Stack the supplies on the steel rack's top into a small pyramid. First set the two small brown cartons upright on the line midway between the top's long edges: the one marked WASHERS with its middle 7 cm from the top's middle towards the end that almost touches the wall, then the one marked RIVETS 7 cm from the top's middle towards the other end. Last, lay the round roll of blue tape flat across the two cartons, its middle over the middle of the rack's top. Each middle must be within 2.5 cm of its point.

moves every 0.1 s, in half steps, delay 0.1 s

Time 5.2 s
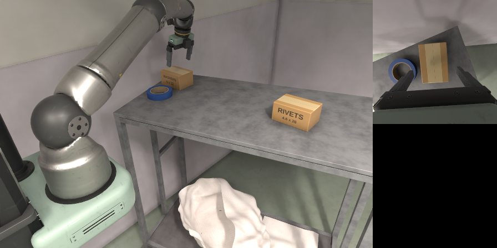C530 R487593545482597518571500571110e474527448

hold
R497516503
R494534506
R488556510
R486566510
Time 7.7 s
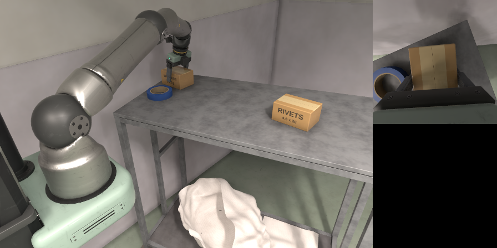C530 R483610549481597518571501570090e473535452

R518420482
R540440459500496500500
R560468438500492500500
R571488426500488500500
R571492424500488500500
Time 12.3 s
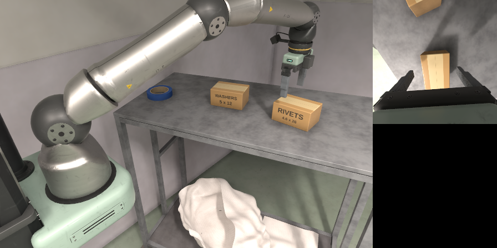C530 R588594453499600501571500571110e512525404

R518502484
hold
hold
R501500502
hold
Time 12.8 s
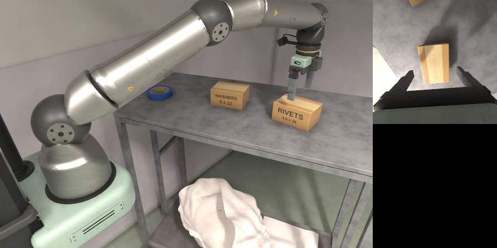C530 R590594451500600501571500571110e513526403

hold
R499516502
R499534502498500501500
R501554502
R501564502
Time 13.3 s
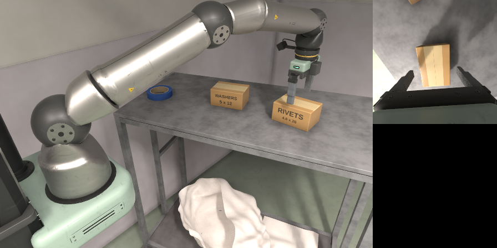C530 R590601451499600500571501571110e514529404

R500558500
R500548500
R500534500
R500526500
R500514500
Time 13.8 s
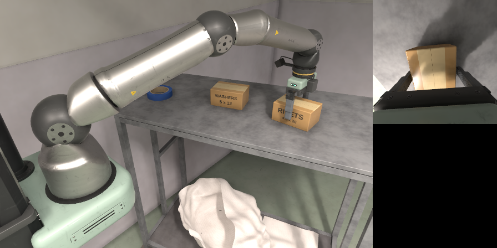C530 R590613451499600500571501571110e516533404

hold
hold
R498498501499500498460
R498500501499500498460
R500500500500500500460
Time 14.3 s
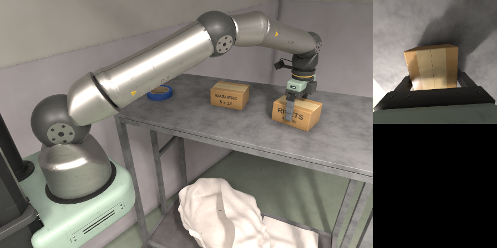C530 R590614451500600499571500571090e516532404

R500500500500500500490
R500500500500500500490
R500500500500500500490
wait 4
R501482502
R495464506500498500500
R480448525502490499500
R460446548500480500500
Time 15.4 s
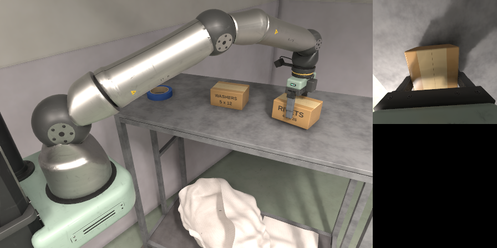C530 R589609452500600499570500572090e514529405

R445462565500474500500e481472519
R439484573500472500500
R440502571500472500500
R445512565500476500500
R463522543501486502500
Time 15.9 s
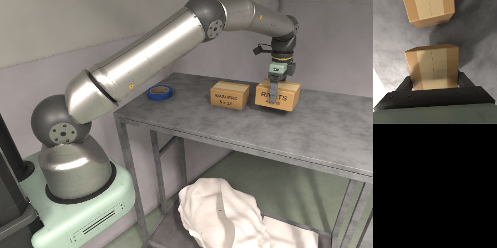C530 R573605472500600499548500588090e509525412

R482524522502494499500
R494514506
R496500501500500500500
hold
hold
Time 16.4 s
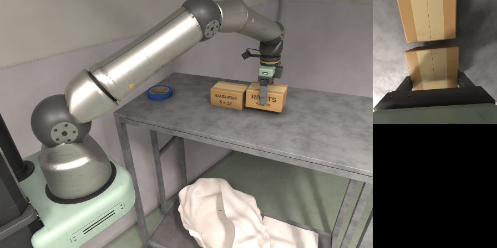C530 R570609475500600500546500589090e508526413

R500508500
R501520498
R499522498
R499516498500500500520
R500508500
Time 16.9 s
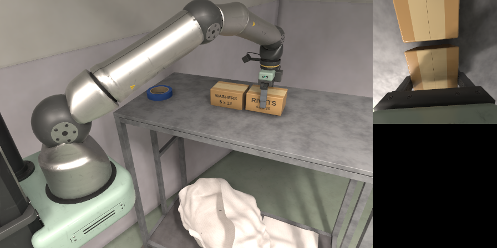C530 R570613475500600500546500589090e509528414

hold
hold
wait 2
R500500500
R500496500
R500480500
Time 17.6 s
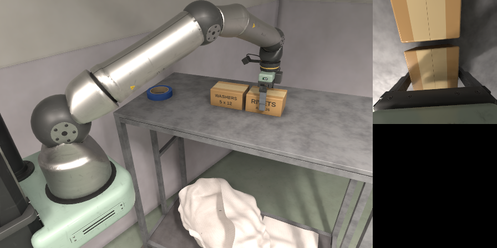C530 R570614475500600500546500589110e509528414

R500458500
R500430500
R494412502
R469414509
R443432518
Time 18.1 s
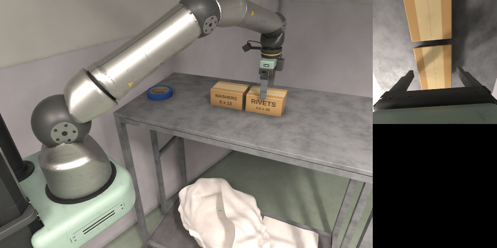C530 R568595476500600500546500589110e505519412

R420458525
R406484529498500501460
R399498531500500500460
R396504530500500500460
R398504529
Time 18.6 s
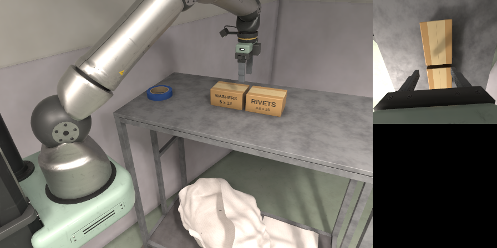C530 R545590483501600500546500589065e493504412

R399506531
R399506531
R398504529
R399504531
R399506531
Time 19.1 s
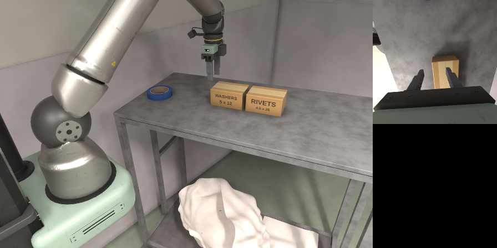C530 R517591491501600500546500589056e482497416

R401506531
R400506529
R398506529
R398510529
R401516531
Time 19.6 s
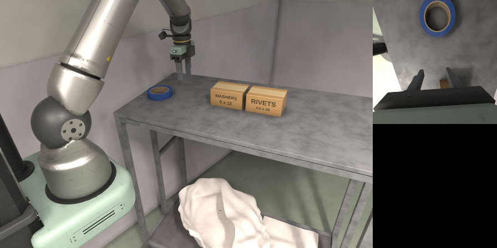C530 R486594500501600500546500589056e471494421

R402522530
R406526529
R414528526501500502500
R435524520
R459516510
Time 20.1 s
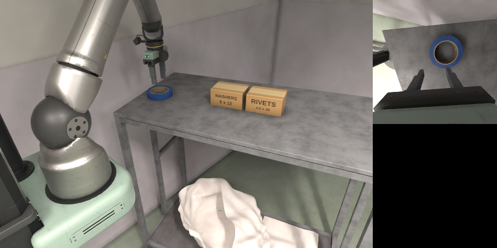C530 R464600507500600500546500589056e463497429

R481508506
hold
R500500500
hold
R500500500
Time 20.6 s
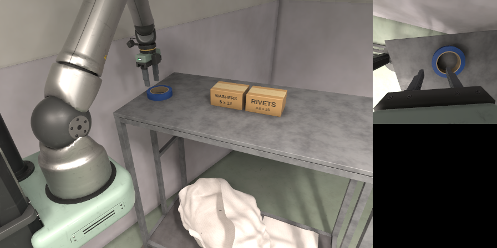C530 R460601508500600500546500589056e462497430

hold
R500508500
R500522500
R502538499
R502552499
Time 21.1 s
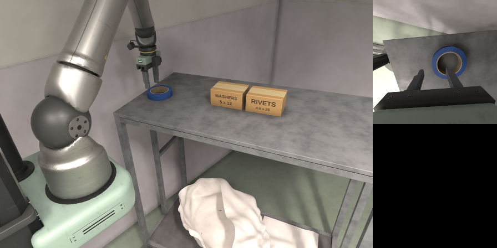C530 R460606508500600500546500589056e463499432

R500556500
R500546500
R500536500
R500528500
R500518500
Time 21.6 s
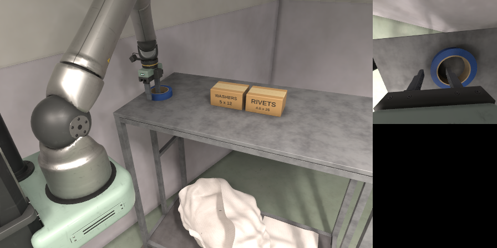C530 R460618508500600500546500589056e464504437

R500506500
hold
R500500500500500500460
R500500500500500500460
R500500500500500500460
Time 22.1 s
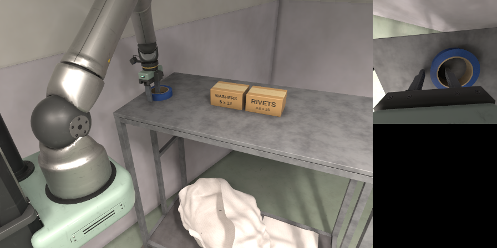C530 R460619508500600500546500589020e464505437

R500500500500500500480
hold
hold
R501482498
R507464496
R524448490
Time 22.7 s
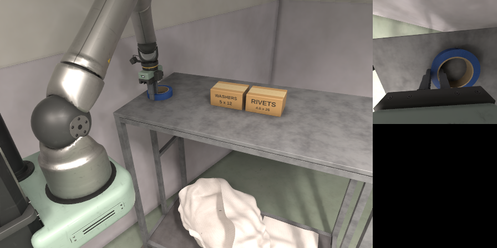C530 R461616508500600500546500589018e464503435

R547440481
R567440473
R580450467
R586456465
R586458465
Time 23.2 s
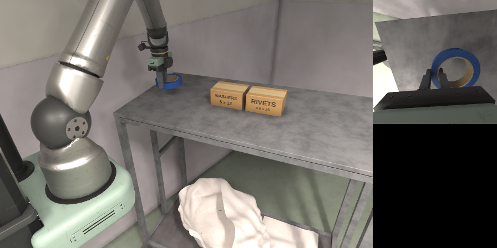C530 R479600500500600500546500589018e470495423

R588460465
R590468466
R591476464
R593484463
R595492462
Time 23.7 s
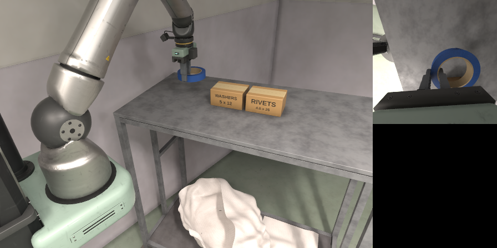C530 R501593491500600500546500589018e477493414

R595498462
R595500462
R595500462501502498500
R595502462
R593502461
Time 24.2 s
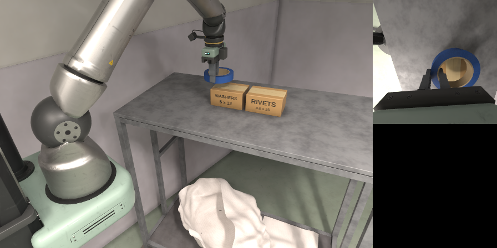C530 R528592481500600500547500588018e487497409

R589506464500500500500
R580512469
R556518479
R533518486
R515510493
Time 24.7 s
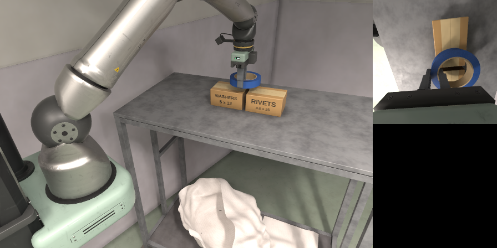C530 R548596472500600500547500588018e496504407

hold
R500500500
hold
R500502500
R499512502
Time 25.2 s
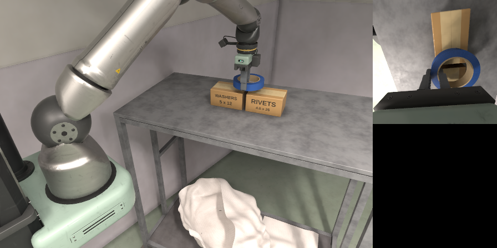C530 R549597472500600500547500588018e496504407

R499522504
R501522504
R501518502501498502538
hold
R500504500500500500500
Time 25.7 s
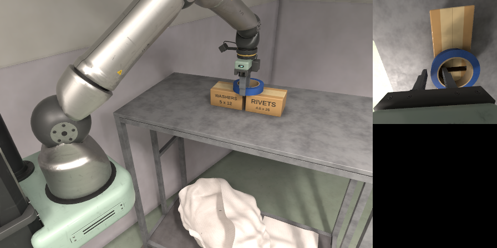C530 R549601473499600500546500589056e498507408

hold
hold
hold
R500482500
R500460500500500500540
R498438499500500500540
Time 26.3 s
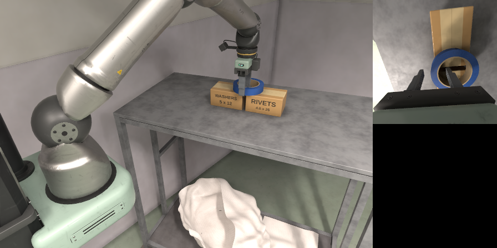C530 R549597473500600500546500589058e497505407

R492424494500500500540
R473422481500500500522
R453430469
R437446459
R428464451
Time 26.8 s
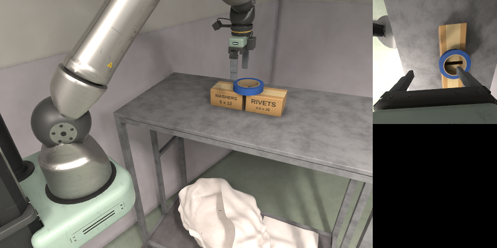C530 R539579466500600500546500589110e486492399

R428476451
R434482455
R450488467
R468492476
R484496490
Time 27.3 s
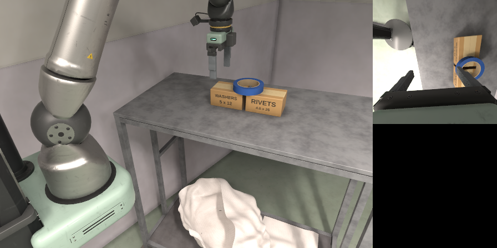C530 R524574456500600500546500589110e472481390

hold
hold
hold
hold
hold
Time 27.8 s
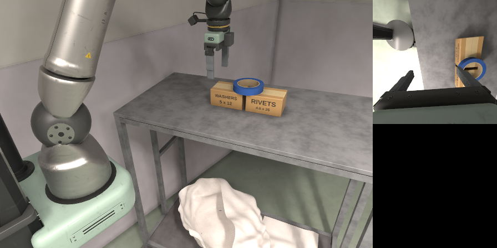C530 R523574456500600500546500589110e472481390

hold
hold
hold
hold
hold
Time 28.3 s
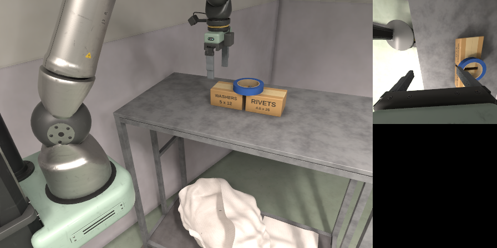C530 R524574456500600500546500589110e472481390

done
